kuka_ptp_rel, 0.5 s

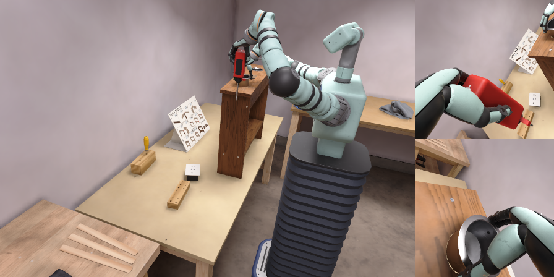R joints 61 64 -27 107 111 -104 50, 481 -225 1319, 1 -3 -100, 85 53 -1, 80, tips 13 -10 103, 18 88 104, 3 78 106. L joints 109 77 -59 106 133 -99 70, 410 168 1499, 5 -8 -100, -92 38 -7, 32, tips 30 -16 104, 15 -63 105, 3 -58 104. Torso joints 440. Base. Camera 110 1343 1787, 30 -83 -47, -93 -36 4

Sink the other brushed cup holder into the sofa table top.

R: PTP_REL {A1 -0.95, A2 -0.08, A3 0.09, A4 0.42, A5 -0.83, A6 0.65, A7 -0.33}
R: GRIP(64.9)
L: GRIP(17.1)
